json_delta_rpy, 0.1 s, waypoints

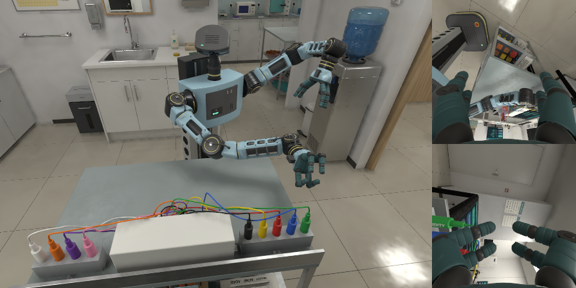R 737 -116 221, 85 -52 10, 1 21 98, 22, tips 19 -19 109, 19 19 109, -19 19 109, -19 -19 109. L 452 228 287, -1 -41 -91, 100 -3 0, 112, tips 19 66 131, 19 -66 131, -19 -66 131, -19 66 131. Base. Camera 991 -684 734, -66 49 -57, 60 80 -1

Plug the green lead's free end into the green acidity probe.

{"right": {"position": {"x": -4.0, "y": 3.0, "z": 15.0}, "rotation": {"roll": 19.1, "pitch": -12.2, "yaw": 0.5}, "thumb": {"thumb_x": 0.0, "thumb_y": -0.3, "thumb_z": -0.1}, "index": {"index_x": 0.0, "index_y": 0.7, "index_z": 0.1}, "middle": {"middle_x": 0.0, "middle_y": 0.3, "middle_z": 0.2}, "ring": {"ring_x": 0.0, "ring_y": -0.3, "ring_z": 0.2}}, "left": {"position": {"x": 0.5, "y": -0.4, "z": -0.3}, "rotation": {"roll": 0.1, "pitch": 0.0, "yaw": -0.1}}}
